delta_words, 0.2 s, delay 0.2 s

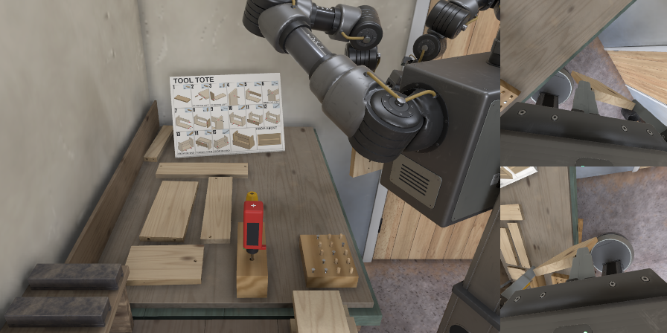R 430 455 1102, -29 95 9, 94 26 22, 0. L 299 456 1038, 11 95 28, 76 -26 59, 0. Base. Camera 741, 0 51 86, 100 -1 0

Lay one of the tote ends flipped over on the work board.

R left 1 near 1 tipaway 0 open 1 L right 2 away 1 tipright 1 B564497448
